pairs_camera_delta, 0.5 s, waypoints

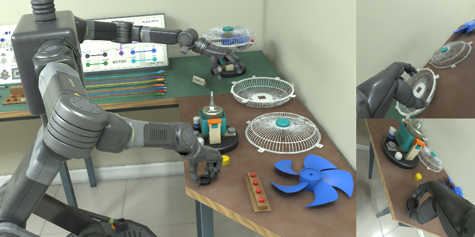R 77 173 1097, 7 88 47, 75 -36 56, 33, tips 15 22 124, 23 70 125, 7 70 125, -10 42 56, -22 42 51. L 204 -180 1498, 46 85 24, -78 25 58, 77, tips 15 0 125, 24 -93 126, 7 -93 125, -10 -40 66, -22 -39 60. Camera 688, -7 -88 -47

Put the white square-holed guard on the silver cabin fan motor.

R: position x=+0 y=+0 z=+0 grip=-14 thumb thumb_x=+1 thumb_y=+16 thumb_z=-4 index index_x=-1 index_y=-8 index_z=-2 middle middle_x=+0 middle_y=-7 middle_z=-2 ring ring_x=+0 ring_y=+2 ring_z=-1 little little_x=+0 little_y=+0 little_z=+0 | L: position x=+25 y=+1 z=+84 rotation rx=-3.0 ry=+2.7 rz=-5.7 thumb thumb_x=+0 thumb_y=+1 thumb_z=-1 index index_x=+0 index_y=+0 index_z=+0 middle middle_x=+0 middle_y=-1 middle_z=+1 ring ring_x=+0 ring_y=+0 ring_z=+0 little little_x=+0 little_y=+0 little_z=+0
